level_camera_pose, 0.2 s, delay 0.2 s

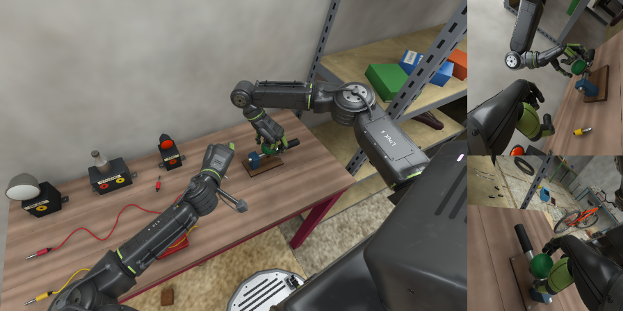R 142 635 540, 1 100 0, 90 -1 -43, 63, tips 15 8 124, 24 86 125, 6 86 125, -10 41 66, -21 39 60. L -19 596 446, -6 79 61, -41 54 -74, 16, tips 17 -26 106, 17 -68 108, 6 -44 74, -10 -40 66, -22 -39 59. Base. Camera 737, 2 79 61, 100 -2 0
R535659385501600500590499457063t500500500i500500500m500500500r500500500l500500500 L495649362494579561459554426016t500500500i500500500m500500500r500500500l500500500 B500500500

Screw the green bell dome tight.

R536659385500600500589500455047t500510500i500492500m500495500r500500499l500500499 L495649361494579561459554426016
